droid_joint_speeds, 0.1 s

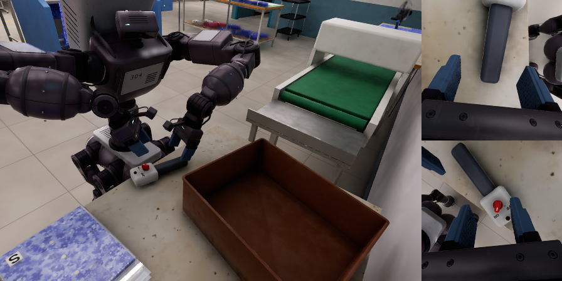R joints -59 114 81 135 -92 45 18, 537 -253 139, 36 37 -86, 71 -71 -1, 48. L joints 122 36 -92 100 106 -51 156, 583 -134 81, -12 -39 -91, -95 30 -1, 78. Torso joints 132. Camera 1052 -614 625, -47 66 -59, 77 63 9

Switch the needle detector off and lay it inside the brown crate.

[0.23, 0.12, -0.46, 0.09, -0.75, -0.02, 1.10, 0.64, -0.20, -0.11, -0.15, -0.04, -0.29, 0.19, 0.09, 0.17, 0.000]
